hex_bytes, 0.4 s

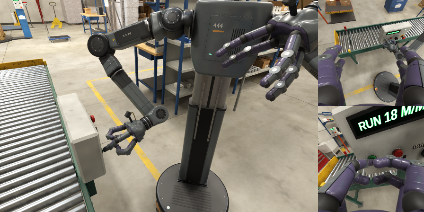R -197 527 522, -78 25 -57, -51 26 82, 0, tips 0 2 175, 22 14 130, -22 13 130, -22 -13 130. L 209 145 411, -75 65 -15, -24 -5 97, 151, tips 22 88 176, 22 -88 176, -22 -88 176, -22 88 176. Camera 1611, 1 52 85, 100 -3 0

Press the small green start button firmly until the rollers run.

7E080477D801800800FFF7FF7EF8048008008008008008008008008007FF8007FF801800800000800800800800800800800800800800800800
